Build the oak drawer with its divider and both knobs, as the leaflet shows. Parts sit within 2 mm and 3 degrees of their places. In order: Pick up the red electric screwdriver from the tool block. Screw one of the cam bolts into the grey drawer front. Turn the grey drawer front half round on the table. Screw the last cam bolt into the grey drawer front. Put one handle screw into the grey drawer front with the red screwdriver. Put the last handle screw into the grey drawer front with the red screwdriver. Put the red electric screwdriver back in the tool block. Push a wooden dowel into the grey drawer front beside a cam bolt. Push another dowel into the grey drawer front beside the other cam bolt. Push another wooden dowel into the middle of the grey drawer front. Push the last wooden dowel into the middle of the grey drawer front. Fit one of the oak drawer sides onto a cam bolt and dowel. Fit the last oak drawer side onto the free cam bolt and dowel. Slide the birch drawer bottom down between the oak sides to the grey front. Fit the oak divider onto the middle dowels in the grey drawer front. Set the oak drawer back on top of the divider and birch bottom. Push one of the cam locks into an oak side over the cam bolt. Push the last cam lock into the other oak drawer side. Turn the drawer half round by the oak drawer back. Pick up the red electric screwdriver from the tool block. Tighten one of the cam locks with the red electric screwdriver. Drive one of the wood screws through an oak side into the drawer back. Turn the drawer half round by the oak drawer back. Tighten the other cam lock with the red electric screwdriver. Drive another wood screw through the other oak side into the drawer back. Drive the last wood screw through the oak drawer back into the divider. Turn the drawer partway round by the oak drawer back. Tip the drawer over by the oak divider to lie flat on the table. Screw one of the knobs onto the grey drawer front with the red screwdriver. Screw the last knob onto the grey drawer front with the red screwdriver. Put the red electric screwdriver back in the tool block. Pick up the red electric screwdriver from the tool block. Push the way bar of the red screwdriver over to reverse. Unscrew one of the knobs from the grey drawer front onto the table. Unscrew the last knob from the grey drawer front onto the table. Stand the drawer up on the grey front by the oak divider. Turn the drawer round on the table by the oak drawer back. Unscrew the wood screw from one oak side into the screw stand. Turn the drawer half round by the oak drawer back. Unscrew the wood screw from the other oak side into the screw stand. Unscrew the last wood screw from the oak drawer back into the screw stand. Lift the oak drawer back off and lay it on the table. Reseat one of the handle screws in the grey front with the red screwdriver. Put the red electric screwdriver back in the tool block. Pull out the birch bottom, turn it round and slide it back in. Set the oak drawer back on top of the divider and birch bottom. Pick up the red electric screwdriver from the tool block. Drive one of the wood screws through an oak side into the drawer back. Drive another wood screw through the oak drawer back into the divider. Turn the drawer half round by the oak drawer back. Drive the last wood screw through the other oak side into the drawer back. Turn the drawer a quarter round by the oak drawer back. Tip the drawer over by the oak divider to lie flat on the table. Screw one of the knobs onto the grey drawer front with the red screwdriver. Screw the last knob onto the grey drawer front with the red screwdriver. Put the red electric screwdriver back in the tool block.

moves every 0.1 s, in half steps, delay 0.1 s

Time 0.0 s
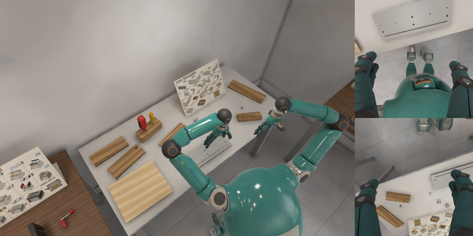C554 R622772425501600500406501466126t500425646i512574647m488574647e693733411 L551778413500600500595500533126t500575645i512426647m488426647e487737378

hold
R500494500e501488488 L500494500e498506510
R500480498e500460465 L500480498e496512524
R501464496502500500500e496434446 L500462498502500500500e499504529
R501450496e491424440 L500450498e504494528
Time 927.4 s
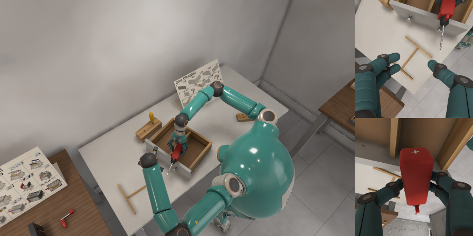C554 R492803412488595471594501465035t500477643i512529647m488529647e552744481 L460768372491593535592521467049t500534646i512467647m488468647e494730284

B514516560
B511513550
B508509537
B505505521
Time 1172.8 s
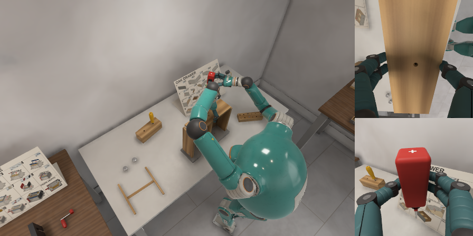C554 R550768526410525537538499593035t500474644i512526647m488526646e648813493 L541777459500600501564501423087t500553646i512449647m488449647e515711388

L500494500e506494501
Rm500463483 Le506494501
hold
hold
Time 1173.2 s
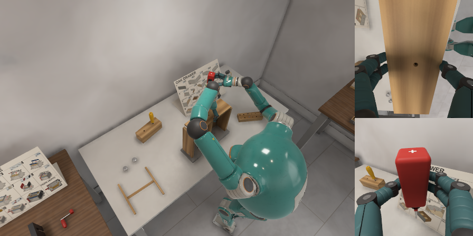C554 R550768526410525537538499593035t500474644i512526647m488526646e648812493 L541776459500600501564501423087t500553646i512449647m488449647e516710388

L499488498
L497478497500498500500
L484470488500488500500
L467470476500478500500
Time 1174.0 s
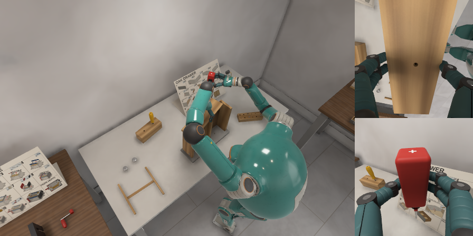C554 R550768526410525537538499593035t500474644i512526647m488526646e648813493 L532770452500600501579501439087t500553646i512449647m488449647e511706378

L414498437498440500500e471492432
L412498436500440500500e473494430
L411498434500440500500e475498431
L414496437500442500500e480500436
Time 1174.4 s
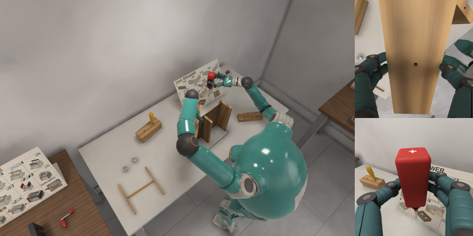C554 R550768526410525537538499593035t500474644i512526647m488526646e648813493 L513770439500600500598500480087t500553646i512449647m488449647e504705362

L412500436498440500500e483504443
L412496436500440500500e487502441
L415498435500442500500e488504444
L418504438498444501500e490508455
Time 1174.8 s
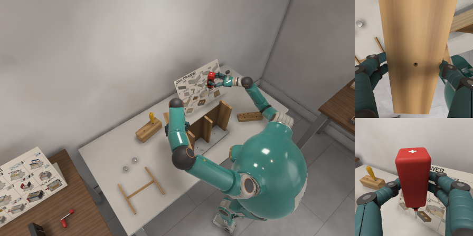C554 R550768526410525537538499593035t500474644i512526647m488526646e648813493 L491770423501600501595499530087t500553646i512449647m488449647e500705348

L430522449498452501500e489512469
L448548461500464500500e483522476
L470574479500480500500e484522488
L490604491500492500500
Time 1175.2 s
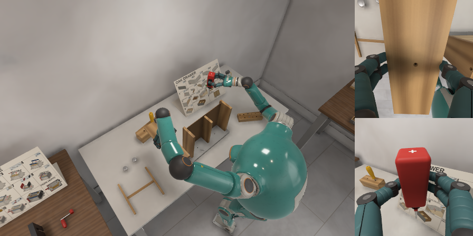C554 R550768526410525537538499593035t500474644i512526647m488526646e648813493 L476775412501600501579499562087t500553646i512449647m488449647e497708340

L500614498
L502620499
L502618500e478542524
L502616500e483540531
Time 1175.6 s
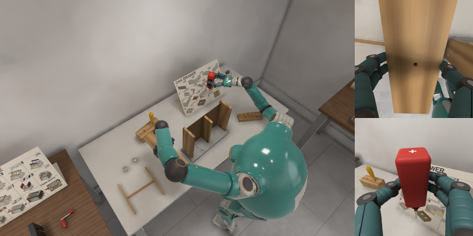C554 R550768526410525537538499593035t500474644i512526647m488526646e648813493 L475799411501600500576499564087t500553646i512449647m488449647e492716342

L500616498
L500616498
L500618498
L500606498
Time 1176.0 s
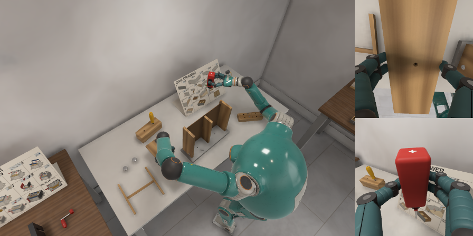C554 R550768526410525537538499593035t500474644i512526647m488526646e648812493 L475822411501600500577499564087t500553646i512449647m488449647e488727349

L502578500e493540529
L502548500
L502520500
L500506498
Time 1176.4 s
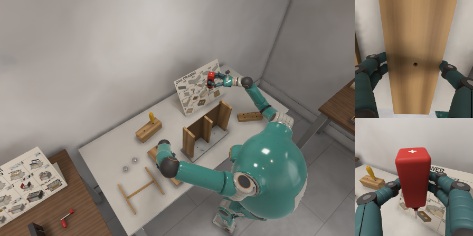C554 R550768526410525537538499593035t500474644i512526647m488526646e648812493 L475843411501600501577499564087t500553646i512449647m488449647e486736355

hold
hold
L500500500
L500502500
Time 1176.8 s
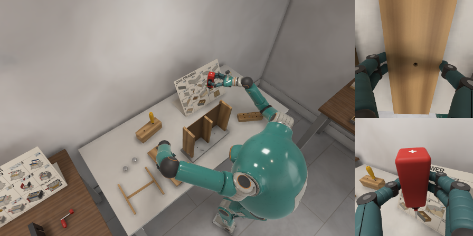C554 R550768526410525537538499593035t500474644i512526647m488526646e648812493 L475844411501600501577499564087t500553646i512449647m488449647e485737355

L500506500
L500506500
L500508498
L500508498
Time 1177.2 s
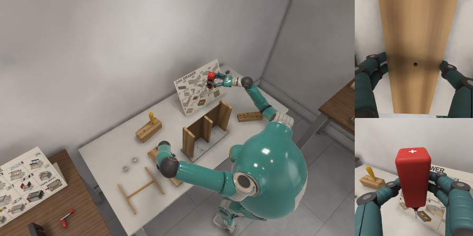C554 R550768526410525537538499593035t500474644i512526647m488526646e648813493 L475846411501600501577499564087t500553646i512449647m488449647e485738355

L500508500
L500506500
L500498500
hold
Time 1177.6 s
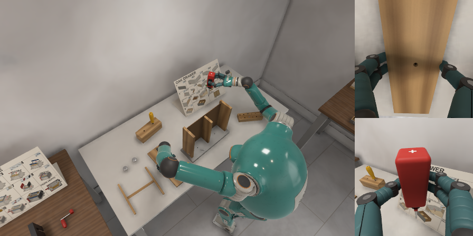C554 R550768526410525537538499593035t500474644i512526647m488526646e648812493 L475848411500600501577499564088t500553646i512449647m488449647e485739356

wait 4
Lt500450488i500540493m500541493
L500500500t500475498i500520499m500520499
Lt500501500i500500501m500500501
Lt500501500i500498500m500498500
L502500500500500500500t500502500i500497500m500497500
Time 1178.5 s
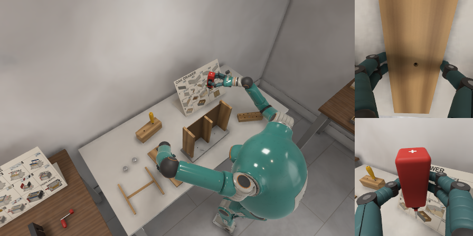C554 R550768526410525537538499593035t500474644i512526647m488526646e648812493 L475848411501600501577499564090t500555645i512448647m488448647e485739356

Lt500502500i500497500m500497500
L500500498t500509500i500491500m500492500
Li500491500m500491500
Lt500505500i500495500m500495500
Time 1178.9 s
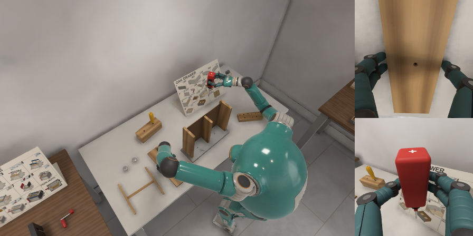C554 R550768526410525537538499593035t500474644i512526647m488526646e648812493 L475848411500600500577499564103t500561646i512441647m488441647e485739356

hold
Lt500499500
hold
Li500500499
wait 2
L500498500
L500490500
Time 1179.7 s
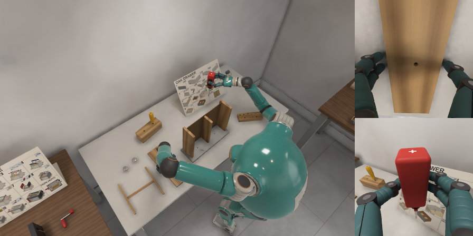C554 R550768526410525537538499593035t500474644i512526647m488526646e648812493 L475848411501600500577499564108t500563645i512438646m488438647e485739356

L500478500
L500462500
L500452500
L500456500
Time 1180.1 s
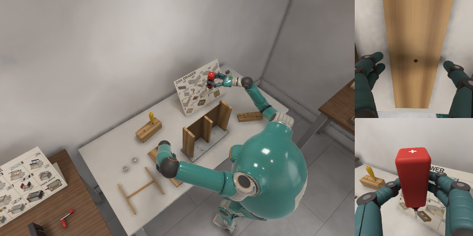C554 R550768526410525537538499593035t500474644i512526647m488526646e648813493 L475844411501600501577499564108t500563645i512438646m488438647e485736354

L500470500
L500486500
hold
hold
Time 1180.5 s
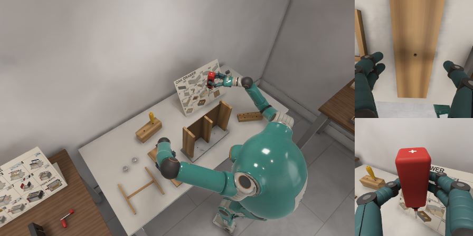C554 R550768526410525537538499593035t500474644i512526647m488526646e648812493 L475836411500600501577499564108t500563645i512438646m488438647e486733352

hold
Lt500502501i500498501m500498500
Lt500505501i500494501m500494500
Lt500509500i500491500m500490500
Lt500509500i500491500m500490500
Lt500506499
hold
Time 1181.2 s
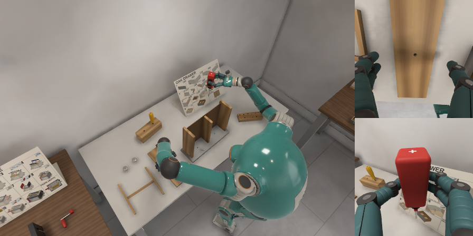C554 R550768526410525537538499593035t500474644i512526647m488526646e648812493 L475836411501600500577499564123t500571646i512430647m488430647e486733352

hold
Lt500501500
B499500500
B492500500
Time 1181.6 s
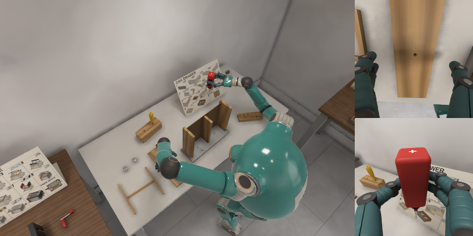C554 R550768526410525537538499593035t500474644i512526647m488526646e648812493 L475836411501600500577499564126t500575645i512426647m488426647e486733352

B479500500
B464501499
B452501499
B444501499
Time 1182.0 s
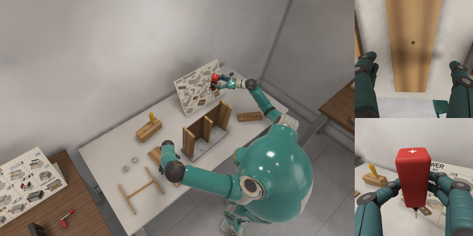C554 R556769522411525537538500592035t500474644i512526647m488526646e654812488 L480837406501600500577499564126t500575646i512426647m488426647e492733347

B441501499
B442501499
B448501500
B458501500
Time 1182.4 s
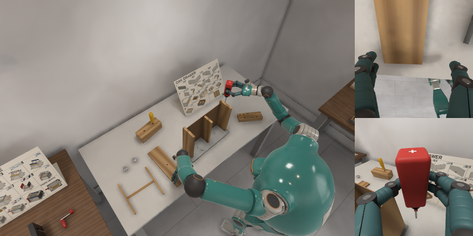C554 R577768505411525537538499592035t500474644i512526647m488526646e674812472 L501836391501600500577499564126t500575646i512426647m488426647e512733332

B471500500
B486500499
hold
hold
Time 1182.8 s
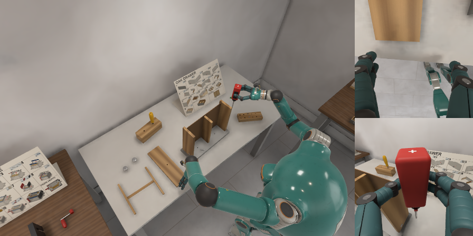C554 R588768496411525537538499592035t500474644i512526647m488526646e685813464 L512836382500600501577499564126t500575646i512426647m488426647e522733323

hold
hold
hold
hold
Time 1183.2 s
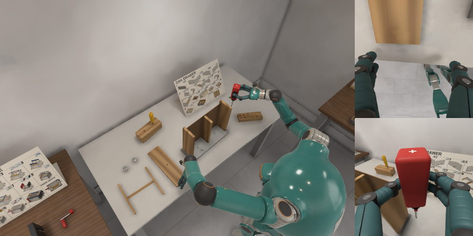C554 R587768497411525537538499592035t500474644i512526647m488526646e685812464 L511836383500600501577499564126t500575646i512426647m488426647e522733324

hold
L506502501500492500500t500494500i500506500m500506500
L514502503498480500500t500488500i500512500m500512500
L523504507497464497500t500489499
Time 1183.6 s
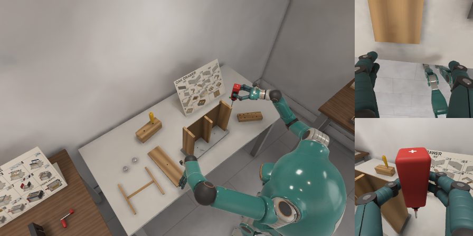C554 R587768497411525537538499592035t500474644i512526647m488526646e685812464 L512837383501600500574499567125t500572646i512430647m488430648e522733324

L531508509497448497500t500491499i500510499m500509499e501506513
L537508511497440497500t500493499i500510499m500510499e501506515
L538508511495438497500t500494500i500511499m500510499
L538508513494436499500t500494500i500512500m500511500
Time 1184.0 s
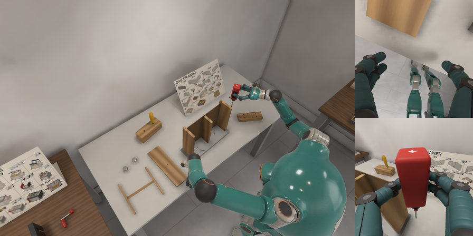C554 R587768497411525537538499592035t500474644i512526647m488526646e685812464 L519838385503600498544500590098t500559645i512444646m488444647e522733327

L536506515494438501500t500494500i500513497m500512498
L534506514494438499500t500493500i500513492m500513494e507502524
L532506514494436499500t500492500i500514486m500513489e504508519
L529506517494434501500t500491499i500512487m500513486e507504524
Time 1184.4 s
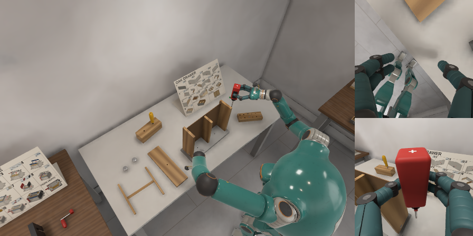C554 R587768497411525537538499592035t500474644i512526647m488526646e685813464 L526839388506600496498504600075t500552645i512461641m488459643e524732333

L528506519493434503500t500491496i500511492m500511490e511498531
L528504521493434503500t500491492i500510497m500510495e517490535
L526504520495436503500t500490488i500511499m500509498
L521504523495436503500t500488488i500505500m500511500e512500527
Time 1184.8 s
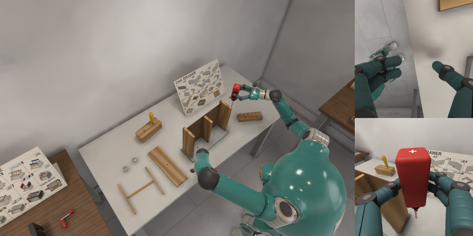C554 R587768497411525537538499592035t500474644i512526647m488526646e685813464 L532841392507600494451509587049t500540640i512474631m488473631e527732339

L519504523493436503500t500490492i500505500m500505500e506510520
L517502524493438503500t500492496i500504500m500505500
L514502526495438505500t500494499
L512502527497438505500t500495500
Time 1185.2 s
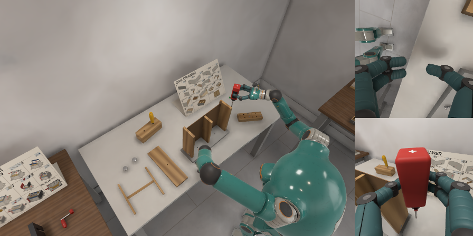C554 R587768497411525537538499592035t500474644i512526647m488526646e685813464 L536841397508599493417510555030t500528629i512481631m488481631e529733345

L509500531497436505500t500493500
L507500532495436505500
L506500534495436505500t500495500e514510528
L502500535496436507500t500498499i500503499m500503499e511512523
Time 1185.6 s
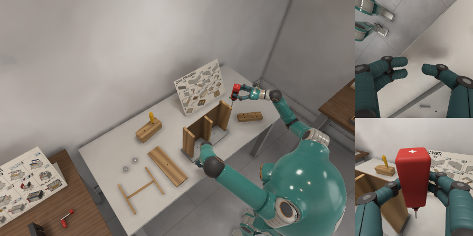C554 R587768497411525537538499592035t500474644i512526647m488526646e685812464 L538842403507600493402508516022t500521629i512482631m488482631e533732352

L500500537498436508500t500498500i500501500m500501500e518506529
L499498539499436506500t500499500i500499500
L498496543499438506500i500499500m500499500e518508527
L496496542499438506500e513516524
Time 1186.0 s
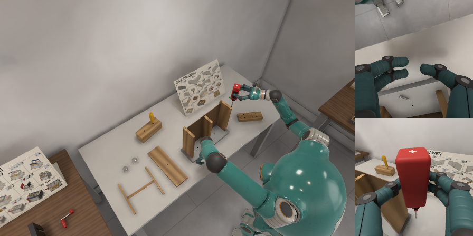C554 R587768497411525537538499592035t500474644i512526647m488526646e685812464 L539841412506600494407503463018t500519629i512483630m488483631e537734358

L494496544499436506500e517514524
L491496547501434506500
L493496548501436506500
L493494548503438507500
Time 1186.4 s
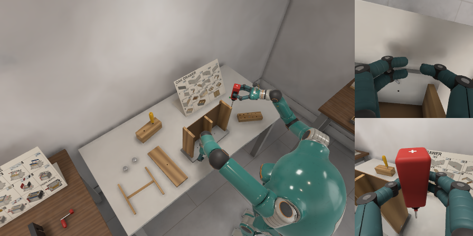C554 R587768497411525537538499592035t500474644i512526647m488526646e685812464 L537841422504600496434499425019t500519629i512483630m488483630e541737364

L491494547503440505500
L491494545503440505500
L492494543503444505500
L494494536503458505500
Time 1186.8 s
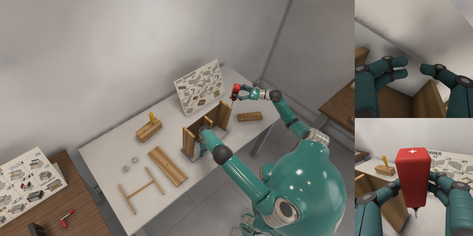C554 R587768497411525537539499592035t500474644i512526647m488526646e685812464 L535839432501600499474499404019t500519629i512483630m488483630e546740371

L497498522501474502500
L498498510502488500500
hold
hold
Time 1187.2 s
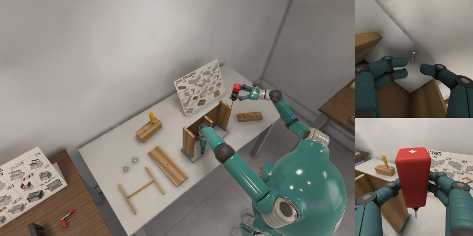C554 R587768497411525537538499592035t500474644i512526647m488526646e685812464 L535839437500600500491500400019t500518629i512483630m488483630e550743374

hold
L502514500
L504526501
L504534501500502502500
L502528500
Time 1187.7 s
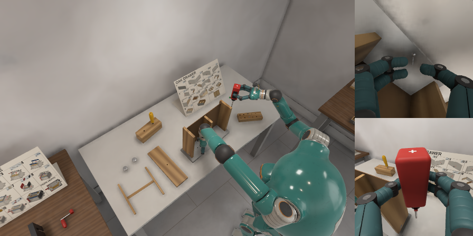C554 R587768497411525537538499592035t500474644i512526647m488526646e685813464 L535841437500600500491500400019t500518629i512483630m488483630e550745374

L502518500500502500500
hold
hold
hold
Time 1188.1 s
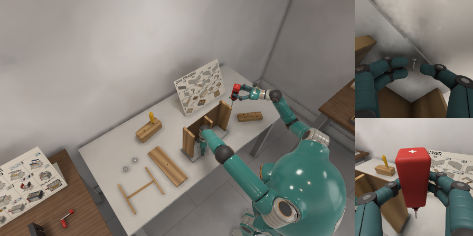C554 R587768497411525537538499592035t500474644i512526647m488526646e685812464 L535845437500600500489500401019t500518629i512483630m488483630e550748375

hold
L498500500
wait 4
Rt500541477m500462482 L500502500
L500506500
L500508498
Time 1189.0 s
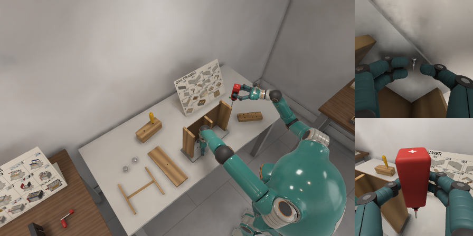C554 R587768497411525537538499592035t500474644i512526647m488526646e685812464 L535846437500600500489500401019t500518629i512483630m488483630e550748375

L500508500
L500508500
L500508500
L500508500
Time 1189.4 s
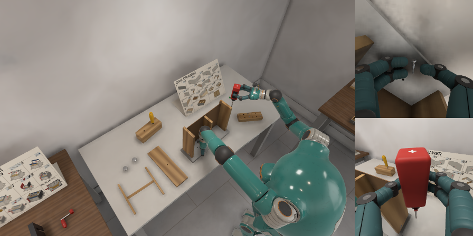C554 R587768497411525537538499592035t500474644i512526646m488526646e685812464 L535847437500600500489500401019t500518629i512483630m488483630e550749375

L500500500
Li500499501m500499501
hold
hold
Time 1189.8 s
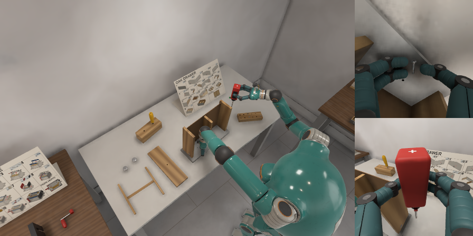C554 R587768497411525537538499592035t500474644i512526646m488526646e685813464 L535848437500600500489500401018t500518629i512483630m488483630e550750375

hold
hold
L498500500t500495500i500505500m500505500
hold
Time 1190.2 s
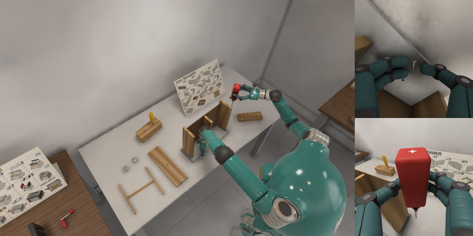C554 R587768497411525537538499592035t500474644i512526647m488526646e685813464 L535848437500600500489500401018t500518629i512483630m488483630e550749375

Li500505500m500505500
Lt500497500i500505500m500505500
Lt500497500i500505500m500505500
Lt500497500i500505500m500505500
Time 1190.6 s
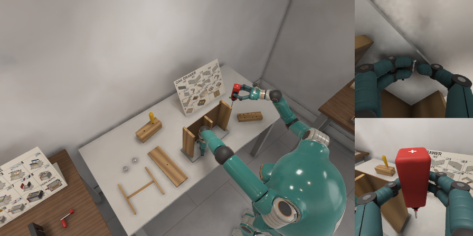C554 R587768497411525537538499592035t500474644i512526647m488526646e685812464 L535847437500600500489500401007t500513629i512489630m488489630e550750375

L500502500t500496500i500505500m500505500
Lt500496500i500505500m500505500
Lt500501500i500501500m500501500
L500504498t500499499i500501499m500501499
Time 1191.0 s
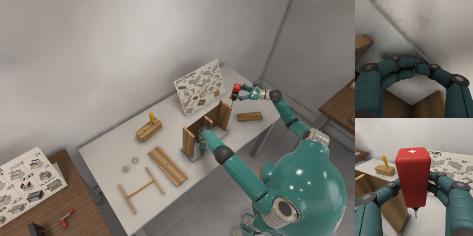C554 R587768497411525537538499592035t500474644i512526646m488526646e685812464 L535847437500600500489500401000t500510630i512494631m488493631e550750375

Lt500498497i500501498m500502498
L500502498t500497498m500501499
Li500502499m500502499
L500502500
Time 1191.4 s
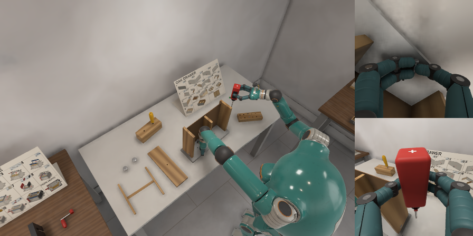C554 R587768497411525537538499592035t500474644i512526647m488526646e685813464 L535848437500600500489500401000t500510629i512493630m488493630e550750375

hold
hold
L500494500
L500486500
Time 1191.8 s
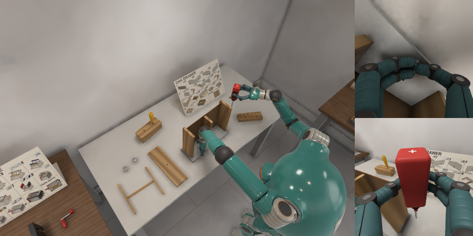C554 R587768497411525537538499592035t500474644i512526647m488526646e685813464 L535848437500600500489500401000t500510629i512494630m488494630e550750375

L500480500
L500480500
L500480500
L500482500
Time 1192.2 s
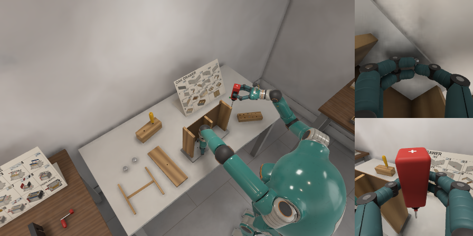C554 R587768497411525537538499592035t500474644i512526647m488526646e685812464 L535844437500600500489500401000t500510629i512494630m488494630e550747375

L500482500
L500482500
L500488500
hold
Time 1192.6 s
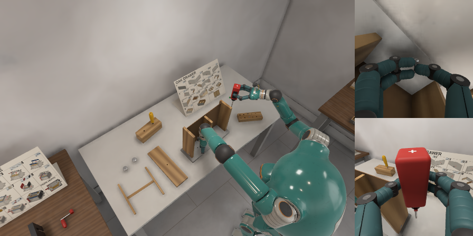C554 R587768497411525537538499592035t500474644i512526647m488526646e685812464 L535840437500600500489500401000t500510629i512494630m488494630e550744374

hold
R507502496493502496500
R515508489481504493500
R527514480466506488500
